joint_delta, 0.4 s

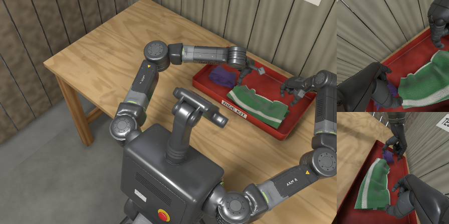R joints 105 26 -72 56 105 -79 -40, 661 -127 919, -1 0 -100, 33 94 0, 24, tips 15 18 124, 15 72 125, 7 43 74, -10 41 66, -22 39 59. L joints 116 24 -91 84 69 -79 64, 645 73 918, -1 0 -100, -100 -3 1, 50, tips 15 -7 124, 15 -101 125, 7 -43 75, -10 -41 66, -21 -39 60. Torso joints 146. Base. Camera -311 -293 1968, 46 38 -80, 64 -77 0

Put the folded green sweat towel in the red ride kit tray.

R475472492449482539481491t500506500i500494500m500501500r500499500l500500499 L465480487459471539495494t500494500i500499500m500500500r500500499l500500500 B500500500
